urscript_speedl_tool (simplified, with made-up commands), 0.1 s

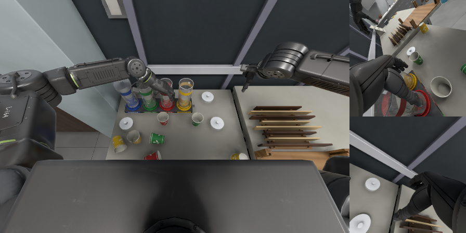R 301 383 361, 0 100 0, 30 0 95, 74, tips 13 -4 105, 17 83 105, 3 83 105, -11 84 102, -23 83 88. L -59 484 346, -1 100 0, -100 -1 9, 81, tips 12 8 104, 18 -86 105, 3 -86 105, -10 -86 103, -23 -83 88. Base. Head 0 63. Camera 647, 0 89 45, 100 0 0

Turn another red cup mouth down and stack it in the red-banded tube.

right: speedl(in_tool([0.000, 0.000, 0.000, 0.00, 0.00, 0.00]), a=5)
right: rq_move(19)
right: set_thumb([0.000, 0.000, 0.000])
right: set_index([0.000, 0.000, 0.000])
right: set_middle([0.000, 0.000, 0.000])
right: set_ring([0.000, 0.000, 0.000])
right: set_little([0.000, 0.000, 0.000])
left: speedl(in_tool([0.077, 0.027, 0.192, 0.02, 0.01, -0.06]), a=5)
left: rq_move(0)
left: set_thumb([0.000, 0.000, 0.000])
left: set_index([0.000, 0.000, 0.000])
left: set_middle([0.000, 0.000, 0.000])
left: set_ring([0.000, 0.000, 0.000])
left: set_little([0.000, 0.000, 0.000])
set_base([0.000, 0.000, 0.00])
set_head([0.00, 0.00])
